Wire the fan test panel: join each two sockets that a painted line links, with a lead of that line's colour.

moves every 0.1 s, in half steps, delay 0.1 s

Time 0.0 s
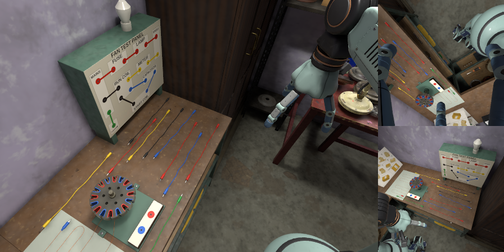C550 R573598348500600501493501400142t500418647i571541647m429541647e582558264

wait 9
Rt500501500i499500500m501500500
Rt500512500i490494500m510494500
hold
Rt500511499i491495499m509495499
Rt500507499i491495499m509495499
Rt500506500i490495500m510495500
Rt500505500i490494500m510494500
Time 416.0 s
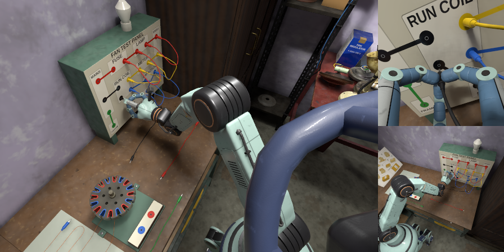C550 R442659417415507552538577552007t500489628i510503631m489503631e522586340

R487500508
R487500508
R491500506m509496494
hold
R496500501
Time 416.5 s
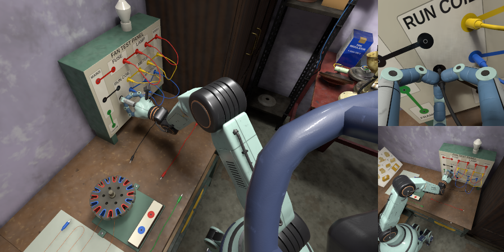C550 R439659418415506552537577552007t500488628i510503631m489503631e520587341

hold
hold
R494500503i492497495
R492500503
R492498503
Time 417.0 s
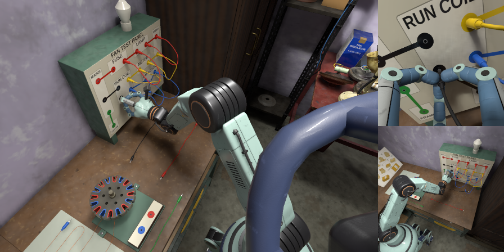C550 R439659418415506552537577552007t500488627i510503631m488503631e520588341

R490500504
R490500504
Rt500503499
hold
hold
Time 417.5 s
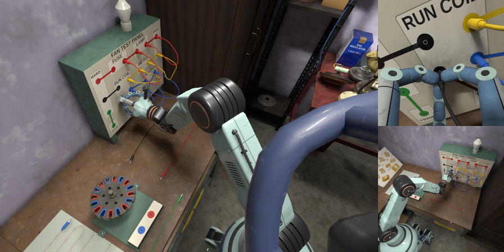C550 R438659419415506552537577552007t500488628i510503631m488503630e520588341

R492500503t500508495i486493489m515493488
R491500506t500512492i481490483m520490482
R487500506i480490482m521490482
R483500509t500512492
R481500509
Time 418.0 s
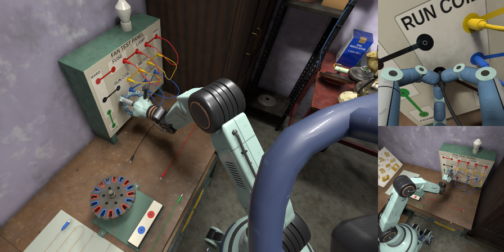C550 R437659419415506552537577552007t500489627i510503631m488503630e520588341

R479500509
R477500510t500510495i479490480m522490481
R474500512
hold
hold
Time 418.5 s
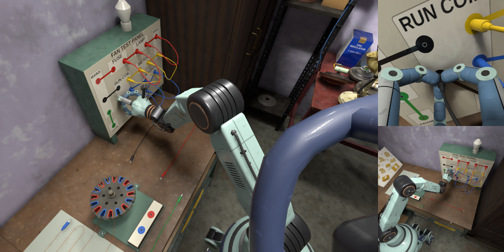C550 R436659420415506552537577552007t500489628i510503630m488504630e519589341

R492500503t500508495i483492487m518492486
R500500500t500503498i494497496m507497496
R502500500t500499500i501500500m499500500
Rt500497500i502501500m498501500
hold
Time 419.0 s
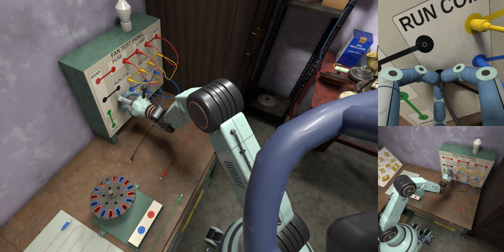C550 R436659420415506552537577552009t500487628i511503630m487504631e519589341

hold
Rt500501500m500501500
R503500495t500497500i505504500m496503500
R523494480497502496500t500495502i506505501m496505501
R547486464495504495500t500494504i505505502
R568476446493504493500i503504502m498504501
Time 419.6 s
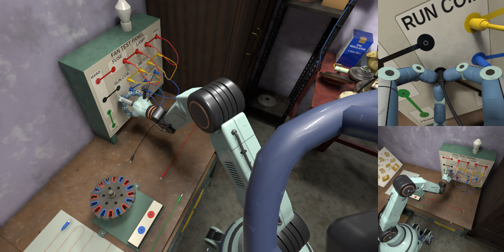C550 R440658417416508553539577551019t500482629i516507631m484507631e522584338

R580472434490504491500t500497502m498502501
R589476437487498482500
R592486442485492468500t500499501m499501501
R583496452485488460500
R573502454489486455500
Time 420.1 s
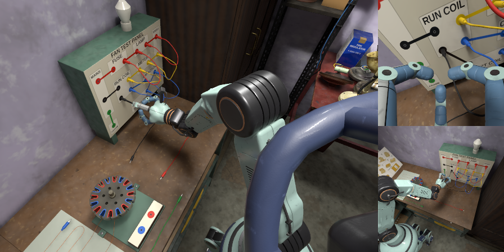C550 R462654401418528550552573544026t500479632i518510632m482510632e538567320

R560516456492486453500
R544530456494484452500
R524542460497478454500
R506550465497474458500
R493556469496472464500
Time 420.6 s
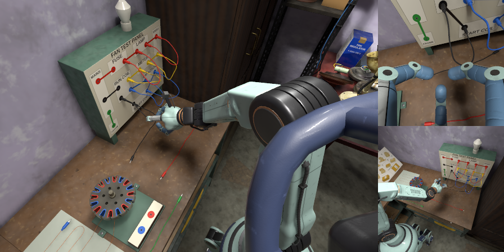C550 R474662389431563535570549551026t500479633i518510632m482511633e543562311

R485558472493468469500
R483558472490464473500
R482556475486460478500
R478556475482458479500
R472556480478458479500
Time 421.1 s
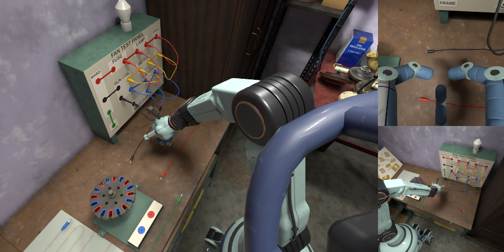C550 R470678381442581508562537570026t500479633i518510632m482511633e535569322

R468550489478458479500
R463540498482458479500
R461530506487462480500
R458524513491466481500
R458516517495470483500
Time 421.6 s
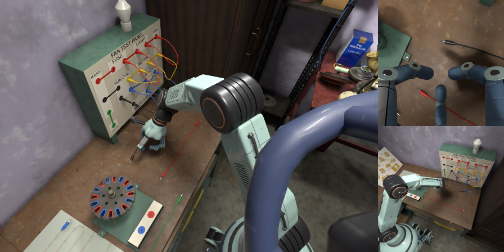C550 R461690379463590476540538583026t500479633i518510632m482511633e522584337

R458512517497474482500
R458514517501476482500
R458520517501478484500
R461530510500484488500
R468540501501490492500
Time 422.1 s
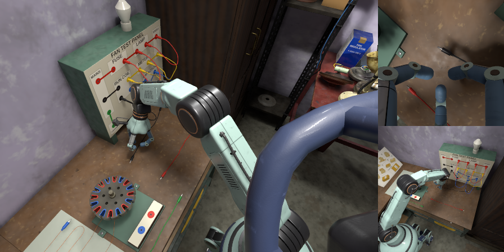C550 R451695383485594469526534590026t500479633i518510632m482511633e510600344

R477548494499494496500
R488546488496496499500
R494530491496498499500
hold
R500500500
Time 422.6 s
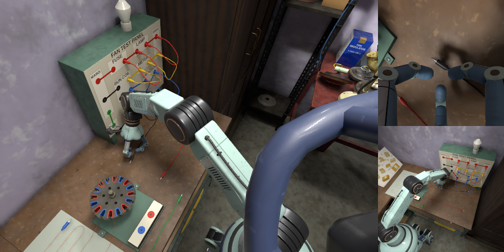C550 R447705382491594466524535591026t500479633i518510632m482511633e505608346

hold
R500502500
R497514494500498500500
R496528490500494500500
R496534488502494500500
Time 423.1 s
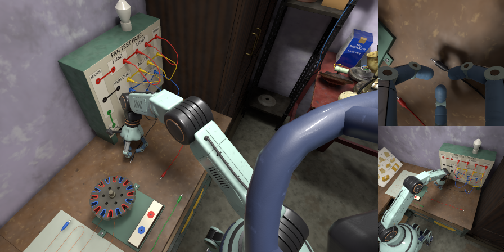C550 R446707381491594466522535591026t500479633i518510632m482511633e504609346

R496532488502494500500
R497526492
R500520498
R500512500
R500504500
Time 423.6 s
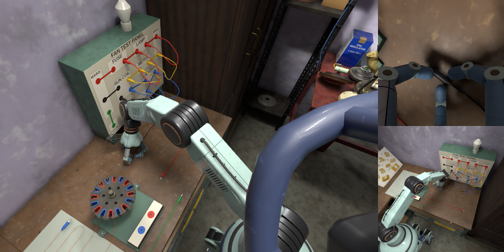C550 R446714379492594467519534592026t500479633i518510632m482510632e503612346

Rt500505500i496498501m504499501
hold
Rt500505500m504499501
Rt500498500i496498500m504498500
Ri495498500m504498500
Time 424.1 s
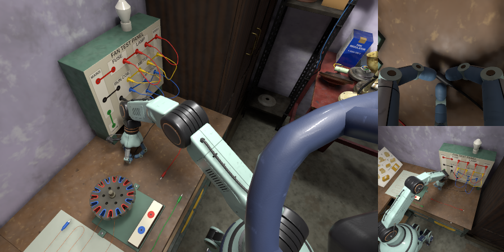C550 R446714379492594467519534592017t500483633i514507633m486508632e503612346

Rm504498500
Ri496498500m504498500
Rt500502499i498500499m501500499
Rt500505498i496499497m503499497
Rm503499497
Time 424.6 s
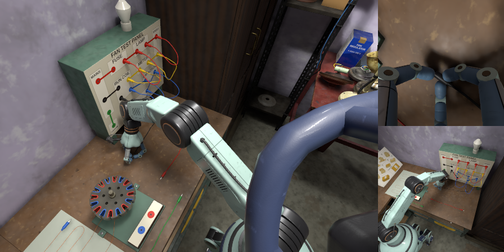C550 R446714379492594467519534592013t500482632i511505632m488506632e503612346

Rt500503499
hold
hold
Rm504499498
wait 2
R500482500500500502500
R502460500503500504500
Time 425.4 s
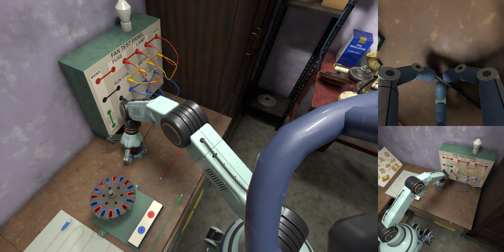C550 R446713379492594467519534592012t500484631i511506632m488506632e503611346

R506444501503502506500
R513440504503506508500
R526444508502518514500
R536450508501532520500
R546462511499540520500
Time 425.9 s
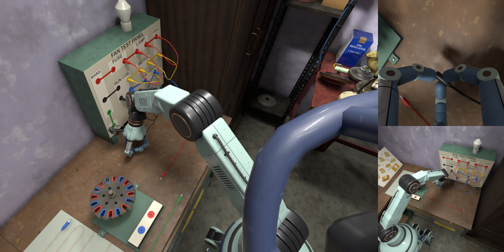C550 R450698380477593472528534590012t500484631i511506632m488506632e512595342

R551472512501542520500
R553478512503546520500
R555482511503550518500
R559484513504554513500
R561486514506558513500
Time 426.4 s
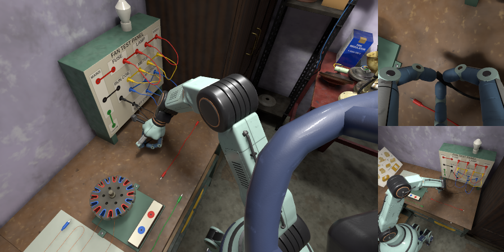C550 R464692384452587491558540571012t500484631i511506632m488506632e527579335

R563486514504560512500
R567484515502562512500
R570484517498562512500
R564486518494560515500
R541492526489556522500m504499498
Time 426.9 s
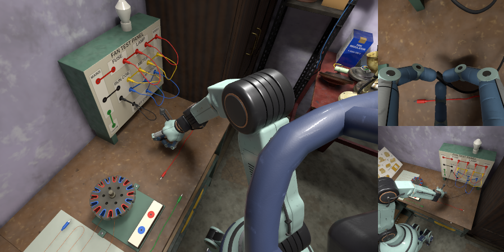C550 R482687390444580521582550529012t500484631i511506632m488506632e537570326

R511500531486548529500
R474512527485538535500
R444518517484530541500i496499498
R429522514485526547500
R425524512490526550500
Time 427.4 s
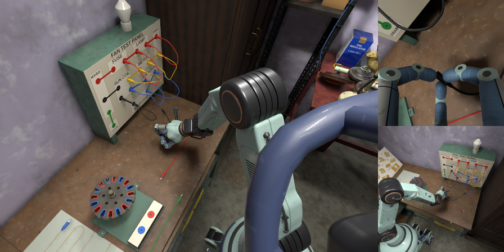C550 R474690396428562532563577492012t500484631i511506632m488506632e533576335

R421524513497524553500
R413526514503522554500
R408532517510518547500m504500498
R406536519515512540500
R412536522513504528500
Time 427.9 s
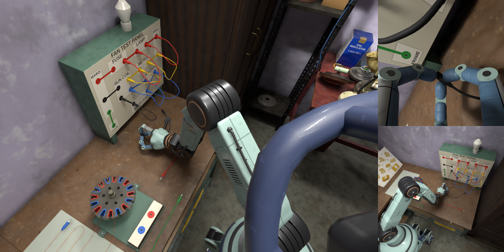C550 R450697401416526547522597487012t500484631i511506632m489507632e515598347

R423534525510496514500i495500497
R441526522508494509500m504499498
R456522517505496507500
R475512510
R490504502
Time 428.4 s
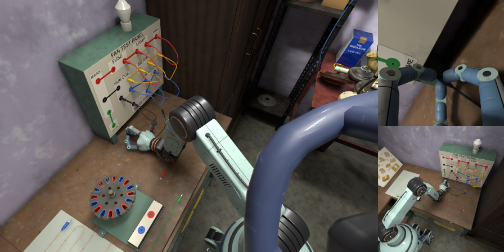C550 R436703406413515546514599493012t500484631i511506632m488507632e507613351

hold
hold
R487500506i494499497m506499497
R478500512t500504498i490497494m510496494
R474500512502498500500t500506496i488495491m512495491
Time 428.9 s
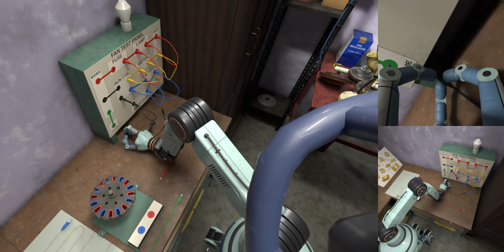C550 R433703407412515546514599493011t500484631i511506632m489507632e507614351

R476498512502498502500
R487492508503500506500
R498484502506500509500m512495492
R504480497506500511500i488496492
R506480497506500513500
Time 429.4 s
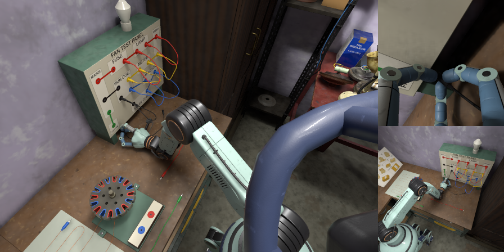C550 R431700409411509546508600497008t500487629i510505631m489506631e506616351

R504478497506500513500t500503498i489495492m510495493
R504482499506500511500
R502488500505500507500
R502496500503500504500t500504499i487495492m513495492
hold
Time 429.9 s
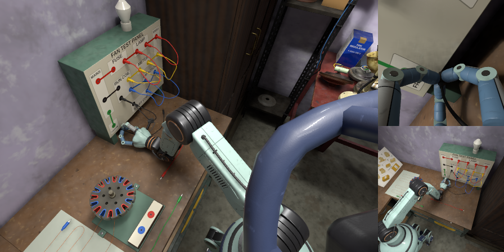C550 R431697408411500546500600501007t500489629i511504631m489505631e506617352

hold
R500500500t500504498i486494491m514494491
hold
hold
hold
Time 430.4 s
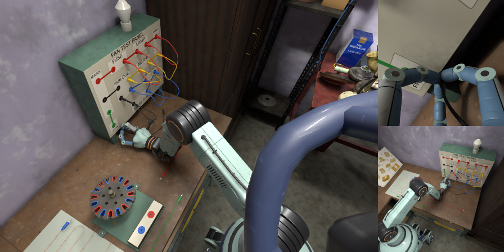C550 R431697408411499546500600501006t500490629i510504632m489504632e506617352

hold
Rm515494490
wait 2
R513496492498502498500t500505497i485494490
R535494480493504493500
R560492468484504490500
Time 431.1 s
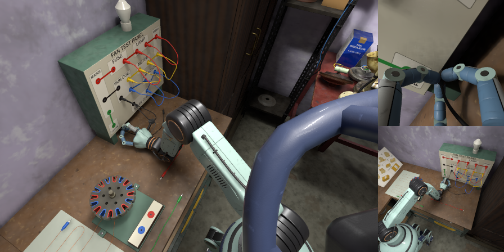C550 R435696406412503547502600499006t500490630i510504633m489504633e507614351

R576492459478506489500
R572478458470506493500m515493490
R557452464463504498500
R534422472460504504500
R511400482459502511500
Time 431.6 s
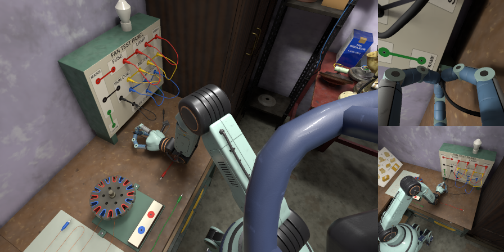C550 R451686397414520547505595470006t500490630i510503633m489504633e517592343

R498386488458502515500
R494384491460504515500
R494378489462506516500
R494380489466506516500
R492378489474506516500
